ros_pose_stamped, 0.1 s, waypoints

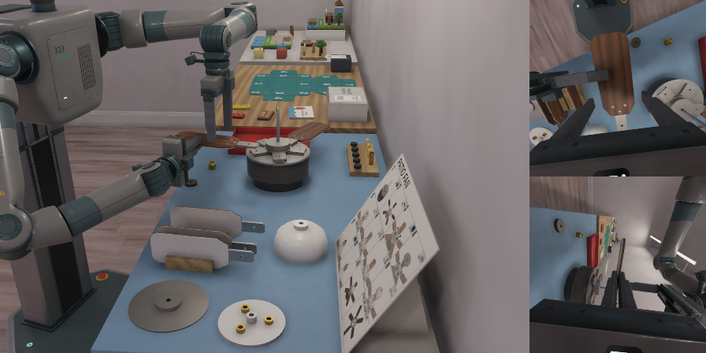R 472 53 208, -3 100 0, 0 0 100, 5. L 530 80 241, 0 0 -100, -3 100 0, 110. Base. Camera 1147 -1209 771, -32 85 -43, 94 35 -1
right_pose: {position: {x: 0.4717, y: 0.0530, z: 0.2079}, orientation: {x: 0.009, y: -0.707, z: -0.707, w: 0.012}}
right_gripper: {position: 0.0049}
left_pose: {position: {x: 0.5304, y: 0.0803, z: 0.2408}, orientation: {x: 0.017, y: -1.000, z: 0.002, w: 0.000}}
left_gripper: {position: 0.1099}
base: {forward: 0.0000, left: 0.0000, turn_left: 0.000}

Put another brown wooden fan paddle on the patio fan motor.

right_pose: {position: {x: 0.4716, y: 0.0527, z: 0.2077}, orientation: {x: 0.009, y: -0.707, z: -0.708, w: 0.011}}
right_gripper: {position: 0.0000}
left_pose: {position: {x: 0.5304, y: 0.0803, z: 0.2088}, orientation: {x: 0.022, y: -1.000, z: 0.000, w: -0.001}}
base: {forward: -0.0002, left: 0.0001, turn_left: -0.001}
